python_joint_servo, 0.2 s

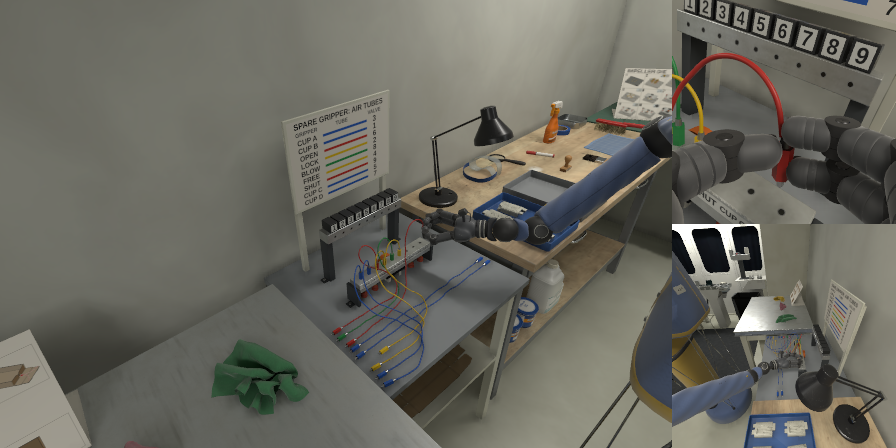R joints 52 59 -103 104 41 -18 142, 827 -287 169, 92 37 -16, 39 -90 17, 1, tips 0 -13 159, 15 8 159, -15 13 161. Torso joints 937. Base. Camera 175 685 941, 63 -55 -54, -69 -72 -7
arm.servo_j([0.908, 1.024, -1.797, 1.822, 0.711, -0.313, 2.475])
arm.gripper.move(0.001)
arm.move_thumb(0.000, -0.013, 0.159)
arm.move_index(0.015, 0.008, 0.159)
arm.move_middle(-0.015, 0.013, 0.161)
torso.move(0.937)
base.move(0.000, 0.000, 0.000)

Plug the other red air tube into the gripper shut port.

arm.servo_j([0.843, 0.921, -1.776, 1.745, 0.847, -0.318, 2.511])
arm.gripper.move(0.000)
arm.move_thumb(0.000, 0.001, 0.150)
arm.move_index(0.015, -0.001, 0.154)
arm.move_middle(-0.015, 0.000, 0.154)
